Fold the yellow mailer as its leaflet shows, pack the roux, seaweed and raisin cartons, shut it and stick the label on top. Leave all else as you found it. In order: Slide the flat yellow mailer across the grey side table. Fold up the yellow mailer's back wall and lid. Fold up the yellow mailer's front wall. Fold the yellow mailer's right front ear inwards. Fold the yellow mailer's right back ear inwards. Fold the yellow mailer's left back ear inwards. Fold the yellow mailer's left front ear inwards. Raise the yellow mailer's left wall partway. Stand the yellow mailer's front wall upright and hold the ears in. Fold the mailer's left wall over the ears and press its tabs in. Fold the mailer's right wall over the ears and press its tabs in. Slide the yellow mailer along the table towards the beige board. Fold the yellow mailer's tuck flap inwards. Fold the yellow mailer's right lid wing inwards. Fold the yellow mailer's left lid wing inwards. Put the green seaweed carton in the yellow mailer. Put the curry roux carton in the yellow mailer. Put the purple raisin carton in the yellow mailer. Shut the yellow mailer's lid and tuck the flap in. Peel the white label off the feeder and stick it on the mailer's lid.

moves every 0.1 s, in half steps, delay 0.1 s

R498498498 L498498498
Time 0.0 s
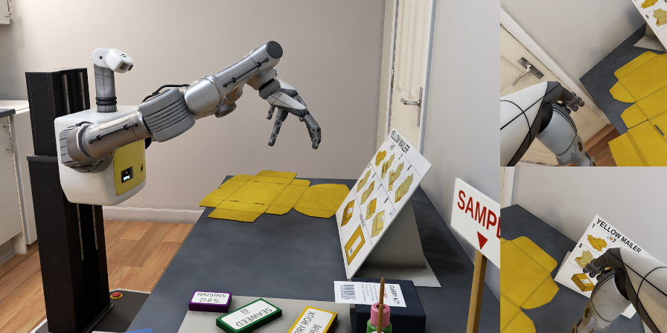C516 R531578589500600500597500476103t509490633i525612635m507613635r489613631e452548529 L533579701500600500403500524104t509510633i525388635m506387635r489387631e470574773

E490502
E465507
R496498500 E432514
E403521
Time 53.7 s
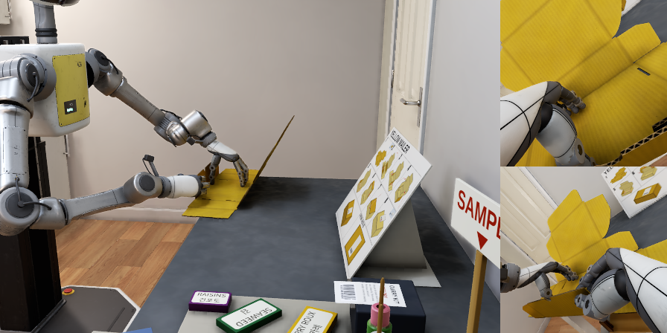C516 R457620635516526595599499483000t518544632i525560634m506560633r489560631e353610539 L480629664502600500401502517094t510504634i525394636m507394635r489393631e419596748

Rt498533482
R501498502t498533482i495480490 Lt500497500
Rt497533482 Lm500507501
R498498501t497533482
Rt497533482r500495498
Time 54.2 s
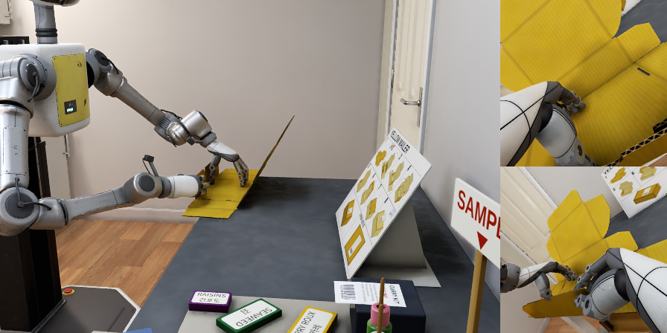C516 R457620634516525595599499483000t518543632i526560634m506560633r489560631e353610539 L480629664502600500401502517094t510504633i525394636m507394635r489393631e419596748

Rt497533482
Rt497533482m500491495
Rt496531484i495482492
R499502503t494524489i496486494m500494497r501496498
R499504503t495516494i497490496m500496498r501497499
R499504503499500503500t497507497i500496498m500498499r500499500
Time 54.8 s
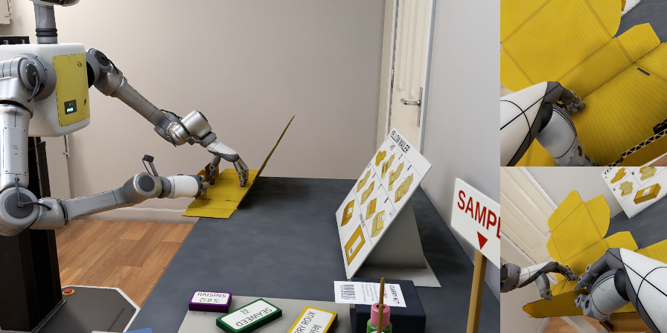C516 R457620634516525595599499483001t518543632i525560635m507560633r489560631e353610540 L480629664502600500401502517093t510504633i525394636m507394635r489393631e419596748

Rt500500499i501500500m499500500r499500500 L496510500
Rt500500499m500501500r499500500
R501504502i501501500r500501500
R503504501t500501500m500501500 Lt500498501
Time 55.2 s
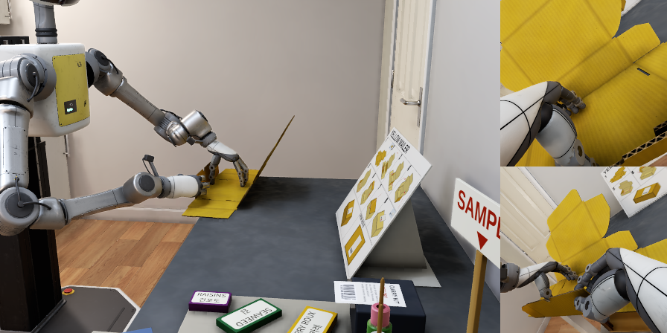C516 R457620635516526595599500483004t517540632i526561635m506561633r488561632e353610539 L480629664502600500401502517093t510504633i525394636m507394635r489393631e419596748

R504502500t500499500i500503500m500502500r500503500
R504500500t499494501i500507500m500506501r500507500
R504500500t499496501i499505500m500504501r500506500
R506500499t499493501i499508500m500507501r500507500 Lt500499500
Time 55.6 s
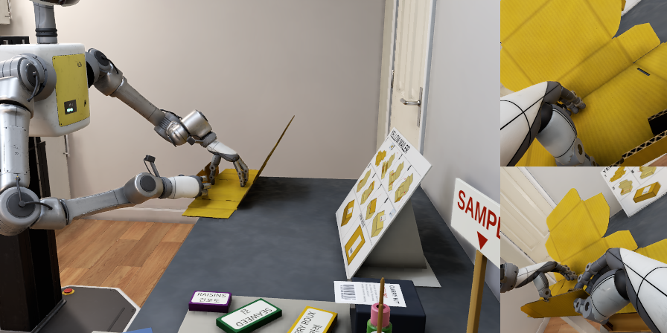C516 R458620634516526595599500483013t516536633i527566635m506565633r489566632e354610539 L480629664502600500401502517093t510504634i525394636m507394635r489393631e419596748

R505498498t499494501i498506501m500505501r500504500
R504498494t499491500i498509500m500508501r500506500 Lm500506500
R500498487i499505501m500504501r500503500
R495498465t499493500i500503500m500506501r500505500 Lm500506501
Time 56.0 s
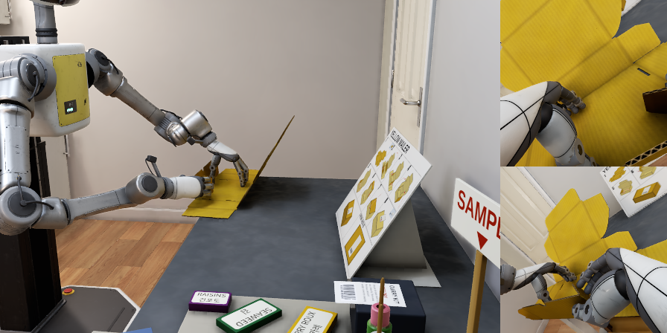C516 R459620633516526595599500483031t515526634i524575635m506573635r489572632e355609538 L480629664502600500401502517093t510504634i525394636m506394635r489393631e419596748

R490498443t499495500
R493496426497500499500t499493500i500503500m500507500r500506500
R502494418496500500500t500497500i500505500m500506500r500507500
R530494421492500501500t500499500m500504500
